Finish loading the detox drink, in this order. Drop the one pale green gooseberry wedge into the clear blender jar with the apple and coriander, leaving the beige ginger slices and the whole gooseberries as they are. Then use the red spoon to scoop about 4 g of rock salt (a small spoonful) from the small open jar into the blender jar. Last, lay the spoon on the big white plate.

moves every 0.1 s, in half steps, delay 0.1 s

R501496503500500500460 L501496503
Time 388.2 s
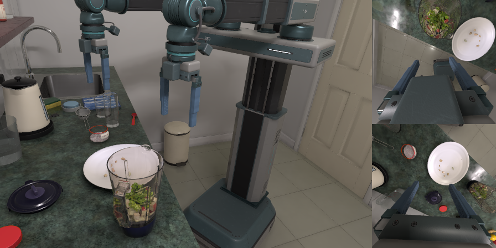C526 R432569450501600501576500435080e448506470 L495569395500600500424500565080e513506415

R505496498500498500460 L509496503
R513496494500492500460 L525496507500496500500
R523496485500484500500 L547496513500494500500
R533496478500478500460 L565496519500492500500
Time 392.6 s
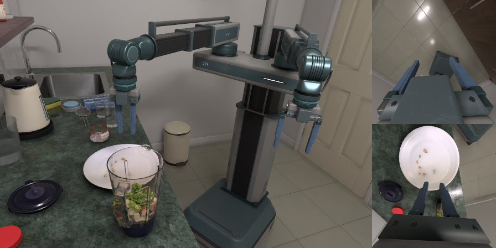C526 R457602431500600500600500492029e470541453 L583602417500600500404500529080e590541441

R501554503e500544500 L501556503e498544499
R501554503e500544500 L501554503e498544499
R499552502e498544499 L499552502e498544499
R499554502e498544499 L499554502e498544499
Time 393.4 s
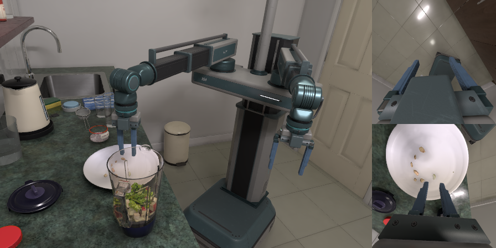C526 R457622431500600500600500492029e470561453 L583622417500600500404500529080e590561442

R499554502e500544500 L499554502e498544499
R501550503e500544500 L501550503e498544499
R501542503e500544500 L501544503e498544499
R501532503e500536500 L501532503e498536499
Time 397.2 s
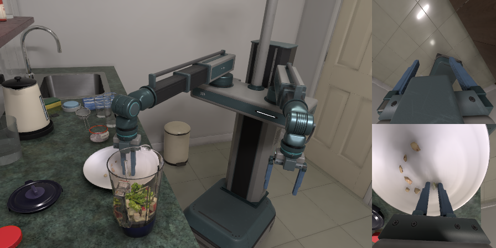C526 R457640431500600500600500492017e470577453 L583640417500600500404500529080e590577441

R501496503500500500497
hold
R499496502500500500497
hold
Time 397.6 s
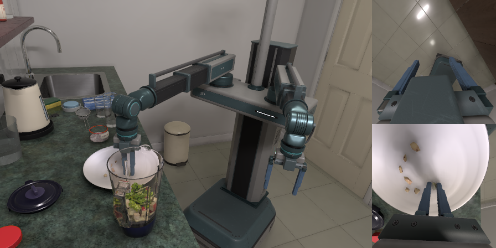C526 R457640431500600500600500492013e470577453 L583640417500600500404500529080e590577441

hold
R502496501500500500497
hold
hold
hold
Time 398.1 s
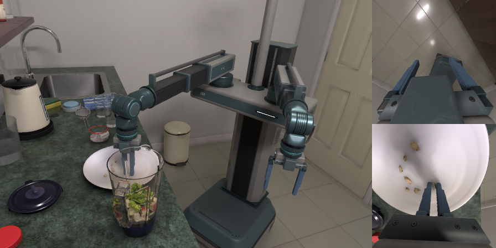C526 R457640431500600501600500492012e470577453 L583640417500600500404500529080e590577441

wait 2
R501494503 L499494502
R501486503e499488502 L499486502e500488500
R499474502e497478501 L501474503e500478500
R499462502e497466501 L501464503e500466500
R501454503e499460502 L501454503e500460500
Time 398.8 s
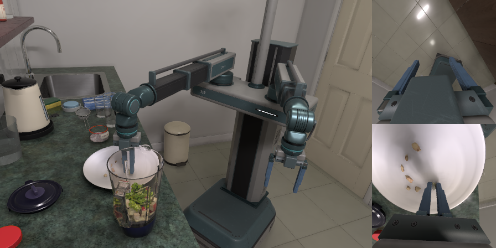C526 R457636431500600501600500492012e470573453 L583636417500600500404500529080e590573441

R501446503e499456502 L501446503e500456500
R501438503e499456502 L501438503e500456500
R499438502e499456502 L499438502e498456499
R499440502e497456501 L499440502e498456499
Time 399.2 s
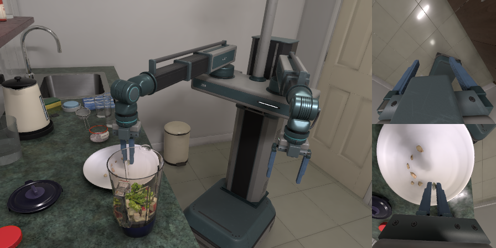C526 R457626431500600501600500492012e470563453 L583626417500600500404500529080e590563441

R499438502e499456502 L499438502e500456500
R501438503e499456502 L501440503e500456500
R501440503e499456502 L501440503e500456500
R501440503e499456502 L501440503e501456498
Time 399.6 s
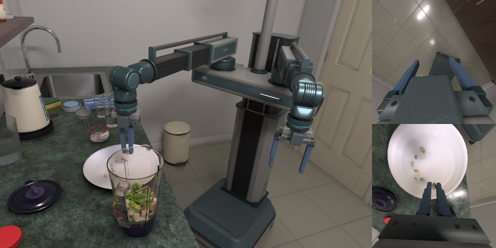C526 R457616431500600501600500492012e470553453 L583616417500600500404500529080e590553442

R501438503e500456500 L501438503e501456498
R501438503e500456500 L499440502e501456498
R499440502e500456500 L500440500e499456497
R499440502e498456499 L501440503e499456497
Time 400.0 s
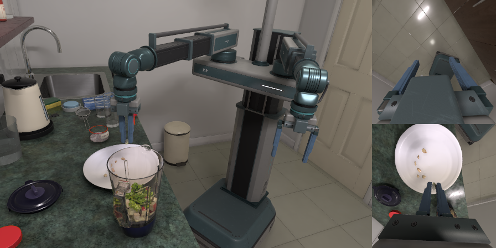C526 R457606431500600501600500492012e470543453 L583606417500600500404500529080e590543441

R501440503e499456502 L501440503e500456500
R501438503e499456502 L501438503e500456500
R501438503e500456500 L499440502e499456497
R500440500e500456500 L501440503e500456500
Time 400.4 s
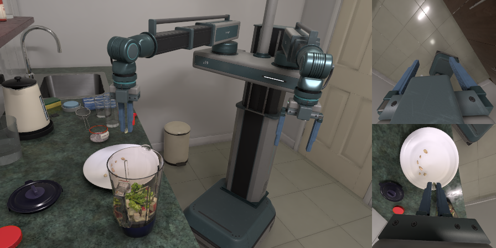C526 R457596431500600501600500492012e470533453 L583596417500600500404500529080e590533441

R501442503e500456500 L501442503e500456500
R501448503e499456502 L501448503e500456500
R501460503e499464502 L499460502e498464499
R499476502e498478499 L499476502e498478499
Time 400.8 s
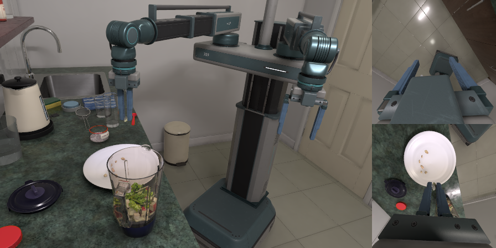C526 R457586431500600501600500492012e470523453 L583586417500600500404500529080e590523441

R499490502
hold
hold
L501496503
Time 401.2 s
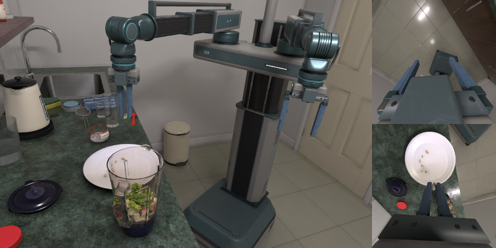C526 R457585431500600501600500492012e470523453 L583585417500600500404500529080e590523441

hold
R503496499
R507496488498498499500
R511496474497496501500
R519496454497494501500
R526496435495492502500
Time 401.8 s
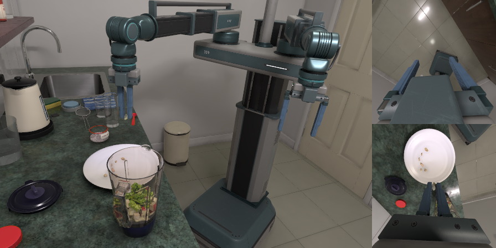C526 R459585427500600500600500494012e472522448 L583585417500600500404500529080e590522441

R529496421495492502500
R533496414495490502500
R534496410495490502500
R534496410495490502500
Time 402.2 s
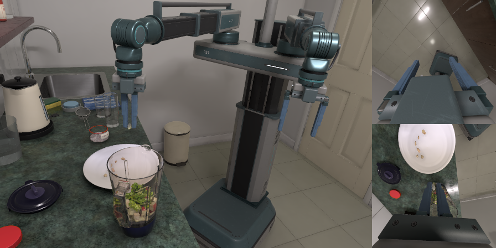C526 R465585409498600496600502501012e478522432 L583585417500600500404500529080e590522441

R532496412492490504500
R531496415493490502500
R528496427495490502500
R524496440495492502500
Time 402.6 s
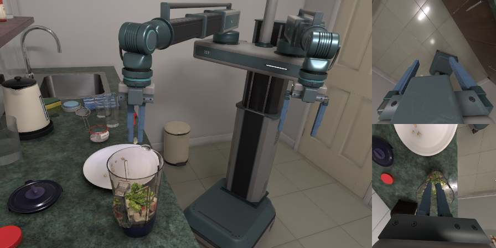C526 R472585390497600492600504508012e484522417 L583585417500600500404500529080e590522441

R515496465
R508496484498498499500
R501496496
hold
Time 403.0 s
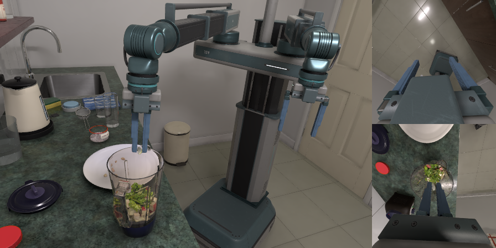C526 R475585382496599490599505511012e486522412 L583585417500600500404500529080e590522441

hold
hold
R501502504 L501502503
R501516504e500520500 L501516503e500520500
R499532502e501534498 L499532502e498534499
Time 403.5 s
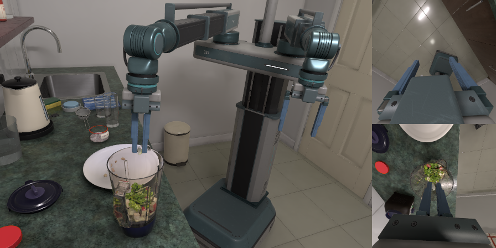C526 R475586382496599490599505511012e486524413 L583586417500600500404500529080e590524441

R499542502e499542496 L499544502e498542499
R499544502e501546498 L499544504e500546500
R501536503e501540498 L501536504e500540500
R501518503e501522498 L501520503e500522500
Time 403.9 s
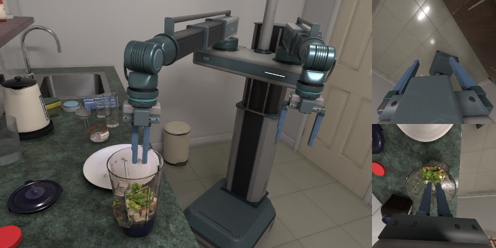C526 R475595382496599490599505511012e486534412 L583596417500600500404500529080e590534442

L501502503
hold
hold
hold
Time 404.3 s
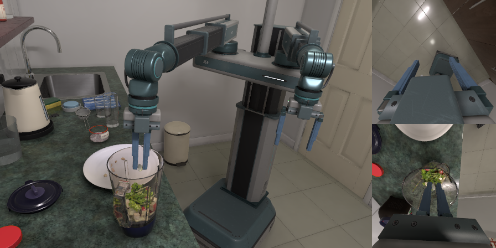C526 R475597382496599490599505511012e486534413 L583597417500600500404500529080e590534441

R499496502500500500517
hold
hold
hold
hold
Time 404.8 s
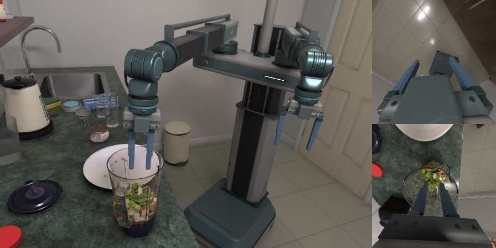C526 R475597382496599490599505511029e486534412 L583597417500600500404500529080e590534441

hold
hold
hold
hold
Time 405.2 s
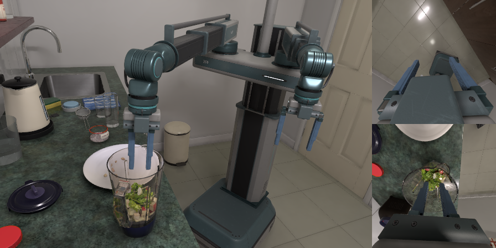C526 R475597382496599490599505511029e486534412 L583597417500600500404500529080e590534441

hold
hold
R501488504e500492500 L499488502e498492499
R501472504e500476500 L499472502e498476499
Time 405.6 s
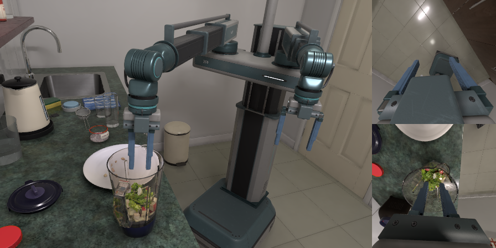C526 R475597382496599490599505511029e486534412 L583597417500600500404500529080e590534441

R499456502e500462500 L501456503e500462500
R499448502e500456500 L501448504e500456500
R501450503e500454500 L501450504e500454500
R501460504e500464500 L499462502e498464499
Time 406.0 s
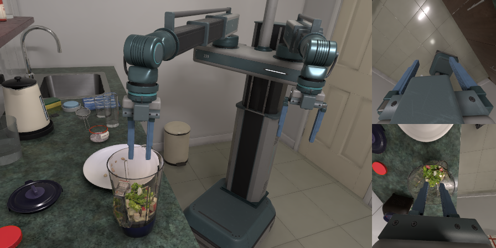C526 R475587382496599490599505511029e486525412 L583588417500600500404500529080e590525442

Re500482500 L499480502e499482497
R499494502
hold
hold
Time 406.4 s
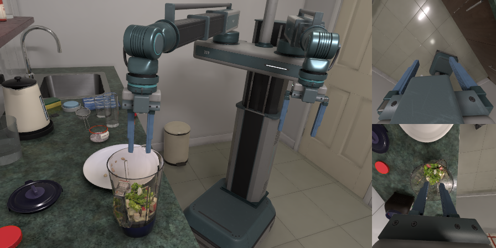C526 R475585382496599490599505511029e486523412 L583586417500600500404500529080e590523441

hold
R498494518501500503504
R493496536503498503500 L501496503
R489496560507496505500
R484496579511496506500
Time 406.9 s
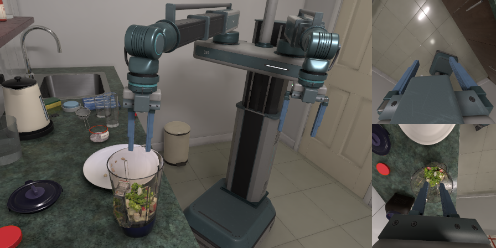C526 R474585387495600492599506512032e486523418 L583586417500600500404500529080e590523441

R481496595512496509500
R479494605512496509500
R480494610514496507500
R478492609514496507500
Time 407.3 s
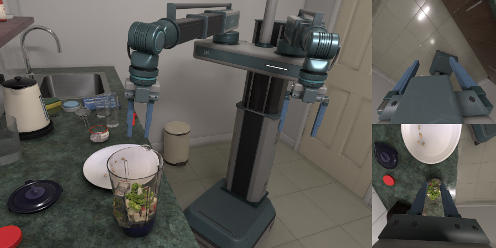C526 R470585407489599500598511516033e486523433 L583586417500600500404500529080e590523441

R478492609516496508500
R478492609517496506500
R478490609515496505500
R478490609515496505500
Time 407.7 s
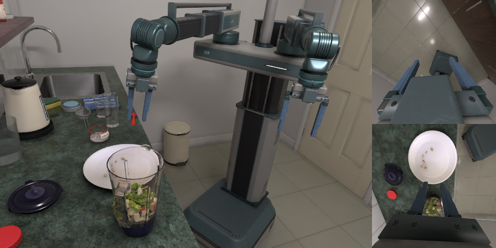C526 R465584430484598511597513521033e485523449 L583586417500600500404500529080e590523441

R480488610517498506500
R480488610518498504500
R478488607516498504500
R478488609516498502500
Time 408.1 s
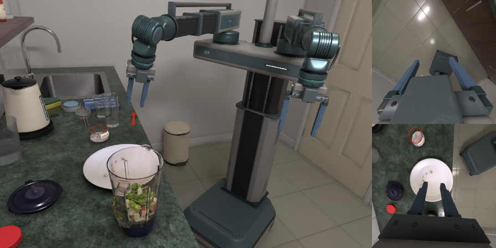C526 R460583454480595522596514524033e484523464 L583585417500600500404500529080e590523441

R478486609516498502500
R478486609516498502500
R480484608516498502500
R480484608519500500500
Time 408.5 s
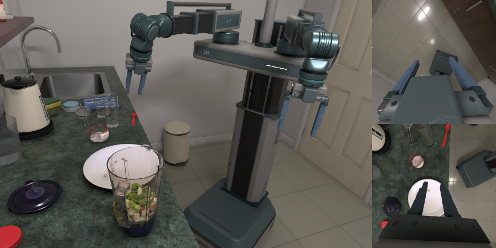C526 R455580477479592533595512527033e481523480 L583585417500600500404500529080e590523441

R478482607517500500500
R478482607517500500500
R480482610517500500500
R480480608517500500500
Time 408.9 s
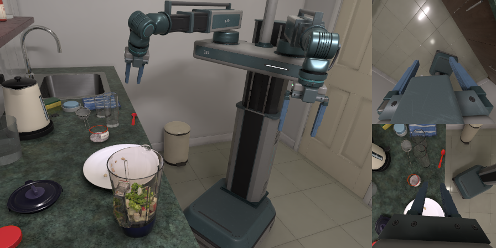C526 R451578497479588543595509529033e479523491 L583585417500600500404500529080e590523441

R480480608518500498500
R479480605518500498500
R482482591513502498500
R486484574511502498500
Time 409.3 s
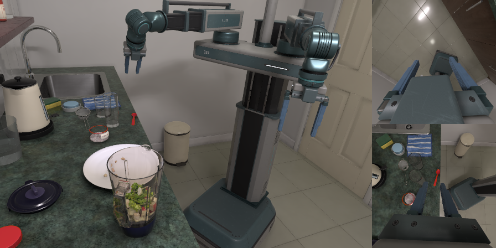C526 R446574522481582554596503529033e474523508 L583585417500600500404500529080e590523441

R493488549509500499500
R497492526504500499500
R500494511
R501496504
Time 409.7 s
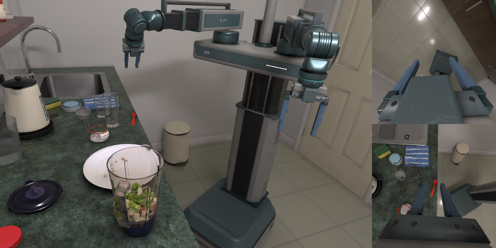C526 R444572531482579559596500529033e473523512 L583585417500600500404500529080e590523441

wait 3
R501498503500500500500
hold
hold
L501500503
R501506503e500508500 L501506503e500508500
R501516503e500520500 L501516503e500520500
R501526503e500530500 L501526503e500530500
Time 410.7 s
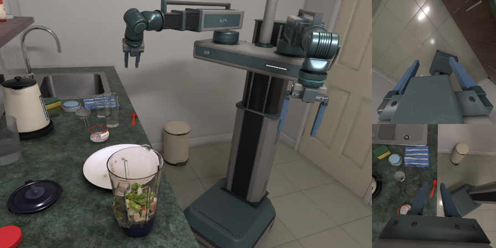C526 R444573531482579559596500529033e473524512 L583587417500600500404500529080e590524441

R501534503e500536500 L501534503e500536500
R501542503e499542502 L501542503e500542500
R501550503e499544504 L502550501e500544500
R502554501e500544506 L500554500e500544500
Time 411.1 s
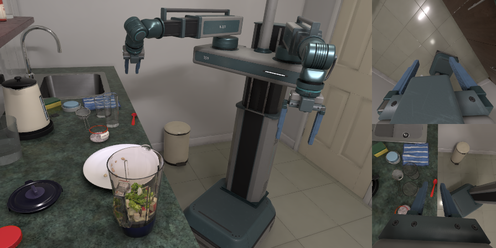C526 R444582531482579559596500529033e473533513 L583595417500600500404500529080e590533441

R502552501e499544504 L501554503e500544500
R501552503e499544502 L501556503e500544500
R501548503e499544502 L501554503e500544500
R501548503e500544500 L501554503e500544500
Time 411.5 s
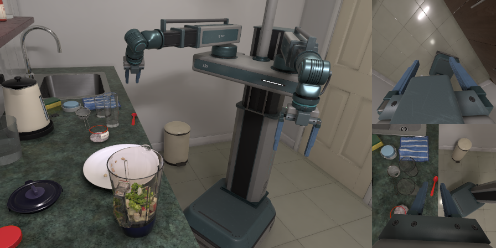C526 R444592531483580557596500529033e473543513 L583605417500600500404500529080e590543441

R501550503e499544502 L501556503e500544500
R501550503e499544502 L502556501e500544500
R501550503e500544500 L500556500e500544500
R502550501e500544500 L499556502e500544500
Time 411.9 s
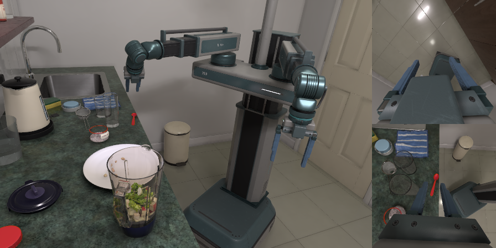C526 R444602531483580557596500529033e473553513 L583615417500600500404500529080e590553441

R502548501e500544500 L501556503e500544500
R501548503e500544500 L501554503e500544500
R501550503e499544502 L501556503e500544500
R501550503e499544502 L501554503e500544500
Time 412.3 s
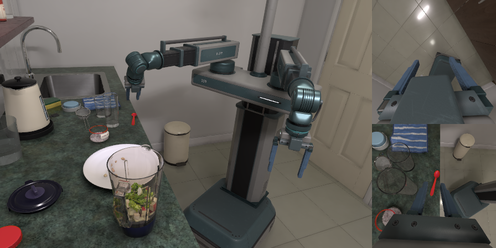C526 R444612531483580557596500529033e473563513 L583625417500600500404500529080e590563441

R501550503e500544500 L502556501e500544500
R501548503e500544500 L502554501e500544500
R500550500e500544500 L501556503e500544500
R500548500e500544500 L501554503e500544500
